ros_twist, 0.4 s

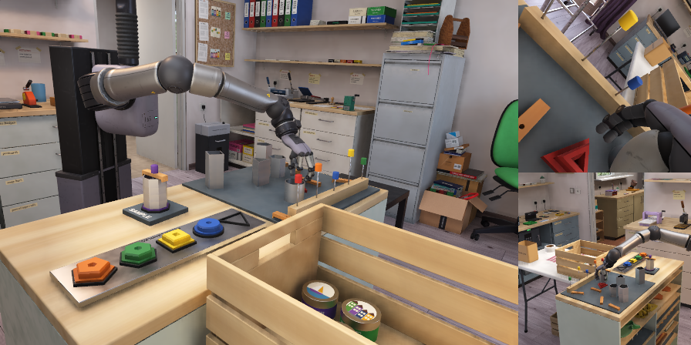R 641 -57 53, 0 0 -100, 84 -54 0, 45, tips 13 11 104, 20 68 105, 5 68 105, -8 34 55. Base. Camera 810 -1016 340, -28 92 -28, 95 30 5

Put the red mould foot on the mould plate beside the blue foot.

twist: {linear: {x: 0.000, y: -0.002, z: -0.044}, angular: {x: 0.00, y: 0.00, z: 0.00}}
gripper: {position: 0.045}
thumb: {thumb_x: 0.000, thumb_y: 0.000, thumb_z: 0.000}
index: {index_x: 0.000, index_y: 0.000, index_z: 0.000}
middle: {middle_x: 0.000, middle_y: 0.000, middle_z: 0.000}
ring: {ring_x: 0.000, ring_y: 0.000, ring_z: 0.000}
cmd_vel: {linear: {x: 0.000, y: 0.000}, angular: {z: 0.000}}
